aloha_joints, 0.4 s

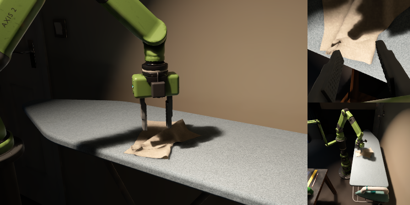R joints -3 32 102 -14 53 -100, 410 21 941, 0 0 -100, 100 -2 0, 52. Camera 266 -715 1251, 18 94 -31, 98 -19 -3
[-0.052, 0.560, 1.784, -0.248, 0.933, -1.745, 0.50]

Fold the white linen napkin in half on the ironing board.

[-0.091, 0.809, 1.306, -0.324, 1.205, -1.431, 0.58]
